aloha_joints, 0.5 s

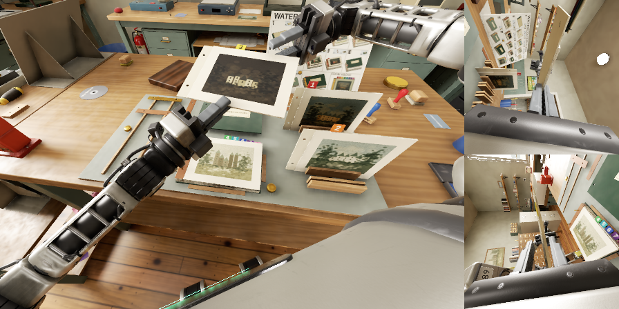R joints 99 63 -103 70 -7 87 -15, 476 -262 278, -7 97 -21, 23 -19 -95, 30. L joints 31 24 -59 119 1 -7 -59, 391 -110 227, 41 -88 26, -22 18 96, 3. Torso joints 428. Base. Head -20 52. Camera 111 -26 434, 58 -21 -79, -34 -94 0
[0.535, 0.415, -1.026, 2.077, 0.016, -0.131, -1.022, 0.03, 1.721, 1.095, -1.798, 1.219, -0.116, 1.519, -0.270, 0.28, 0.428, 0.000, 0.000, 0.000, -0.350, 0.907]

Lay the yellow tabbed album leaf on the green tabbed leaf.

[0.393, 0.442, -0.995, 2.151, -0.027, -0.188, -1.033, 0.00, 1.803, 1.194, -1.758, 1.306, -0.308, 1.531, -0.382, 0.28, 0.428, 0.000, 0.000, 0.000, -0.349, 0.906]
